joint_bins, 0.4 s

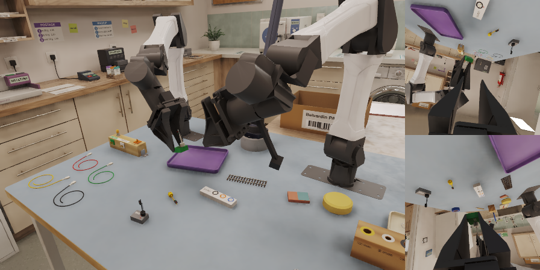R joints 31 -3 116 30 56 -37, 330 -48 121, 12 74 -67, -99 17 1, 24. L joints 15 -5 112 38 30 -46, 344 87 179, 4 -91 -42, 99 9 -9, 36. Camera 755 422 424, -69 -61 -40, -64 76 -6

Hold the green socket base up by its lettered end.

124 106 153 112 118 133 48 157 151 109 138 126 100 122
